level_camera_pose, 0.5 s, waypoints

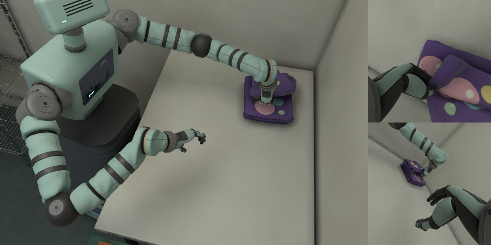R 29 868 586, 31 94 15, 85 -34 41, 49, tips 13 9 105, 18 70 105, 3 70 105. L 349 909 859, 52 56 64, 9 -79 61, 1, tips 14 -35 103, 19 -48 105, 3 -48 103. Base. Camera 1018, 0 79 62, 100 0 0
R507717396531594515585466541049t500500500i500500500m500500500 L587727465552556564509421561001t500500500i500500500m500500500 B500500500

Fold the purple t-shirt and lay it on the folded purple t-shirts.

Rt500501500i500499500 L587730462552554566509419558000t500488495i499510496m500502499
